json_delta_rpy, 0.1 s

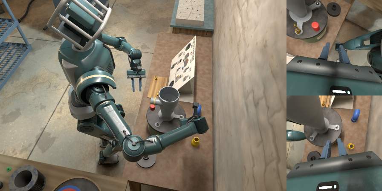R 456 -370 254, 7 58 -81, 99 -12 -1, 21. L 271 -58 220, -14 -61 -78, -97 23 0, 29. Base. Camera 97 -862 1198, 16 60 -78, 96 -27 -1

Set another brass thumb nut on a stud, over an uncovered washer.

{"base": {"forward": -6.9, "left": 13.7, "turn_left": -2.0}}
